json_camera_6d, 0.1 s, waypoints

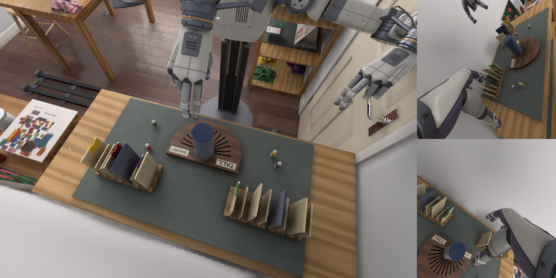R -21 -103 470, 1 45 89, -27 86 -43, 96, tips 15 -12 123, 24 105 124, 6 106 125, -10 40 66, -21 39 60. L 407 -115 563, -3 64 77, 89 -34 32, 96, tips 15 12 123, 24 -105 124, 6 -106 125, -10 -40 66, -22 -39 60. Base. Camera 1678, -1 -45 -89
{"right": {"position": [-0.021, -0.103, 0.470], "rotation": [0.962, 0.239, -0.131, -0.273, 0.860, -0.430], "gripper": 0.096, "thumb": [0.015, -0.012, 0.123], "index": [0.024, 0.105, 0.124], "middle": [0.006, 0.106, 0.125], "ring": [-0.010, 0.040, 0.066], "little": [-0.021, 0.039, 0.060]}, "left": {"position": [0.407, -0.115, 0.563], "rotation": [-0.463, -0.690, 0.557, 0.886, -0.340, 0.316], "gripper": 0.096, "thumb": [0.015, 0.012, 0.123], "index": [0.024, -0.105, 0.124], "middle": [0.006, -0.106, 0.125], "ring": [-0.010, -0.040, 0.066], "little": [-0.022, -0.039, 0.060]}, "base": [0.000, 0.000, 0.000]}

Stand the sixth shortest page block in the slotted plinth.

{"right": {"position": [-0.021, -0.103, 0.471], "rotation": [0.962, 0.239, -0.131, -0.272, 0.861, -0.430], "gripper": 0.096, "thumb": [0.015, -0.012, 0.123], "index": [0.023, 0.106, 0.124], "middle": [0.006, 0.106, 0.125], "ring": [-0.010, 0.040, 0.067], "little": [-0.021, 0.039, 0.060]}, "left": {"position": [0.373, -0.088, 0.559], "rotation": [-0.254, -0.672, 0.696, 0.964, -0.119, 0.237], "gripper": 0.096, "thumb": [0.015, 0.012, 0.123], "index": [0.022, -0.106, 0.124], "middle": [0.006, -0.106, 0.125], "ring": [-0.010, -0.040, 0.066], "little": [-0.022, -0.038, 0.060]}, "base": [0.000, 0.000, 0.000]}
